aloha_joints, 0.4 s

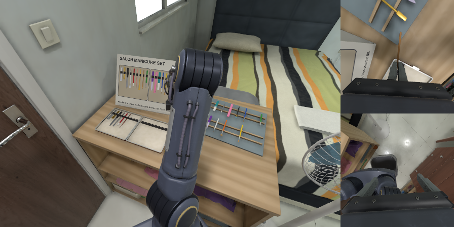R joints 24 -25 26 104 -9 98 -2, 240 -259 322, 0 0 -100, 0 -100 0, 110. L joints 16 21 -58 96 12 53 -95, 241 586 71, 0 1 -100, -34 -94 -1, 4. Torso joints 443. Base. Head 67 44. Camera 3 76 660, 28 66 -70, 92 -39 0
[0.273, 0.363, -1.011, 1.681, 0.218, 0.926, -1.654, 0.03, 0.427, -0.432, 0.459, 1.820, -0.164, 1.711, -0.028, 1.00, 0.443, 0.000, 0.000, 0.000, 1.174, 0.773]

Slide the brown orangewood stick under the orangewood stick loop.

[0.481, 0.395, -1.101, 1.662, 0.331, 0.991, -1.537, 0.00, 0.427, -0.432, 0.459, 1.822, -0.164, 1.710, -0.028, 1.00, 0.443, 0.000, 0.000, 0.000, 1.173, 0.773]
